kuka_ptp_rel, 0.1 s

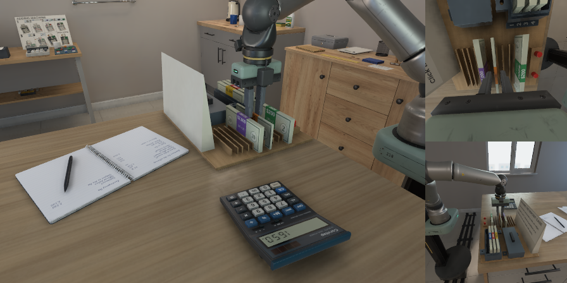R joints -116 -47 -106 94 -46 75 106, 544 -157 80, 0 0 -100, -100 -2 0, 19. Torso joints 463. Base. Camera 913 376 350, -37 -79 -49, -90 44 -1

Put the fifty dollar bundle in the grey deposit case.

GRIP(0.1)
